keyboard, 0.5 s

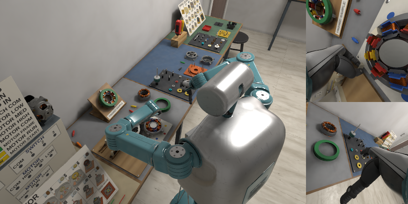R 203 939 979, 0 100 0, -25 0 97, 96, tips 15 -32 111, 21 125 112, 4 125 112. L -92 1052 757, -2 88 -48, 84 -24 -49, 2, tips 15 -33 124, 16 -56 126, 7 -44 66. Base. Camera 1062, 0 71 70, 100 0 0

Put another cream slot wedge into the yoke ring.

L> r44 i1 x2
